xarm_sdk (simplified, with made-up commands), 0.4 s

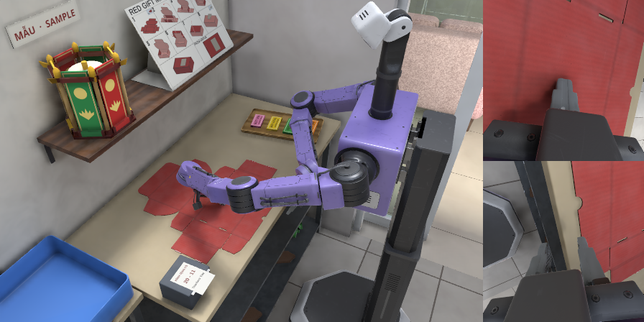R 307 75 853, 40 -3 -91, 91 -8 41, 40. L 543 110 820, -37 -39 -84, -93 8 36, 0. Base. Camera -45 1104 1947, 35 -69 -63, -91 -42 -3
right.set_servo_cartesian([306.9, 74.6, 852.8, 156.0, 0.0, 85.1])
right.set_gripper_position(363)
left.set_servo_cartesian([543.1, 109.6, 819.9, 156.7, -23.1, -85.3])
left.set_gripper_position(0)
base.move(0.0, 0.0, 0.0)

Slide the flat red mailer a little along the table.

right.set_servo_cartesian([300.8, 70.9, 842.0, 156.1, 0.1, 84.6])
left.set_servo_cartesian([491.9, 97.3, 814.7, 156.1, -23.1, -85.1])
base.move(-0.1, 0.0, 0.0)
